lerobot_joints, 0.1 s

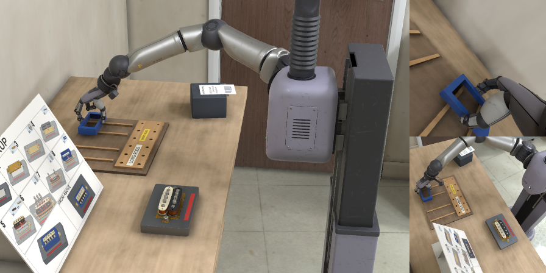R joints 109 40 45 65 101 33 -153, 663 -277 888, 0 0 -100, 100 -4 0, 50, tips 13 7 104, 20 70 105, 6 70 105, -9 34 50. Torso joints 737. Base. Camera 120 1548 1809, 9 -88 -46, -99 -11 1
{"j1.pos": 108.7, "j2.pos": 40.4, "j3.pos": 44.9, "j4.pos": 65.3, "j5.pos": 101.1, "j6.pos": 33.4, "j7.pos": -152.9, "grip.pos": 62, "thumb_x.pos": 12.6, "thumb_y.pos": 6.8, "thumb_z.pos": 104.4, "index_x.pos": 20.3, "index_y.pos": 69.7, "index_z.pos": 105.2, "middle_x.pos": 5.8, "middle_y.pos": 69.6, "middle_z.pos": 105.2, "ring_x.pos": -8.8, "ring_y.pos": 33.7, "ring_z.pos": 49.6, "t1.pos": 736.6, "forward.pos": 0.0, "left.pos": 0.0, "turn_left.pos": 0.0}

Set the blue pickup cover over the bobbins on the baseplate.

{"j1.pos": 112.8, "j2.pos": 41.3, "j3.pos": 45.1, "j4.pos": 67.8, "j5.pos": 101.1, "j6.pos": 36.7, "j7.pos": -152.4, "grip.pos": 44, "thumb_x.pos": 13.5, "thumb_y.pos": 27.5, "thumb_z.pos": 101.7, "index_x.pos": 18.7, "index_y.pos": 60.3, "index_z.pos": 104.5, "middle_x.pos": 5.4, "middle_y.pos": 58.0, "middle_z.pos": 103.1, "ring_x.pos": -8.8, "ring_y.pos": 34.2, "ring_z.pos": 48.8, "t1.pos": 736.7, "forward.pos": -0.1, "left.pos": 0.0, "turn_left.pos": 0.0}
